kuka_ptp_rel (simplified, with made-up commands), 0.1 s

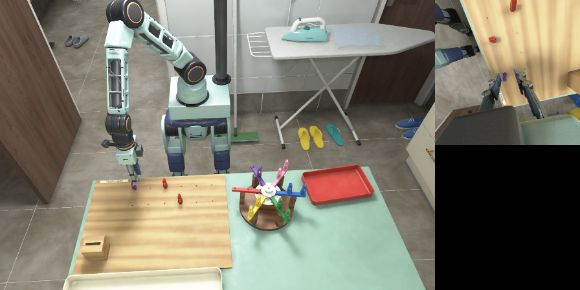R joints 62 32 37 118 -30 39 -97, 390 -224 125, 1 0 -100, 100 0 1, 38. Torso joints 451. Base. Camera 1163 82 1131, -67 1 -74, 4 100 -2

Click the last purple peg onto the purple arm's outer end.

PTP_REL {A1 0.51, A2 1.73, A3 -1.39, A4 -0.47, A5 -1.25, A6 -1.25, A7 -0.81}
